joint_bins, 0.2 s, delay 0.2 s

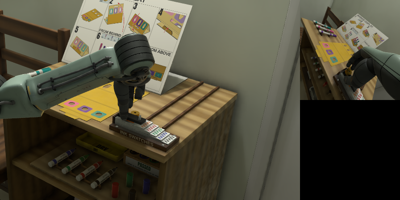R joints 44 15 103 51 -109 -69, 510 -190 59, 13 13 -98, 68 71 18, 32, tips 19 30 148, 31 82 150, 8 81 149, -13 48 79. Torso joints 583. Camera -122 -898 537, 65 63 -43, 73 -68 9

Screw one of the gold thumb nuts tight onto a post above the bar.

128 127 129 128 128 128 54 128 129 128 128 126 128 128 127 128 128 128 128 128
